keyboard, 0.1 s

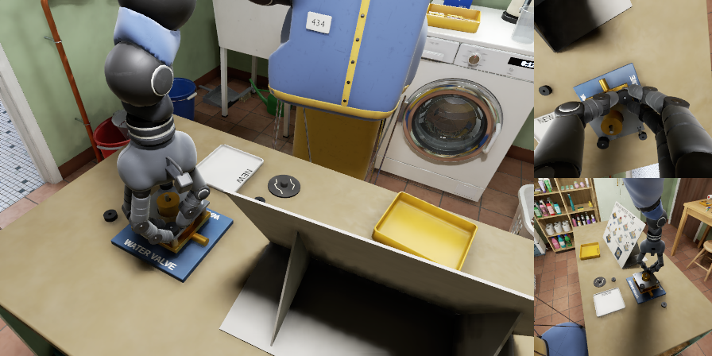R -145 457 402, 0 100 0, -81 0 -58, 14, tips 0 -19 176, 15 17 178, -15 18 178. Camera 552, 2 66 75, 100 -3 0

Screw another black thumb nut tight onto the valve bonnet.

> e2 x13
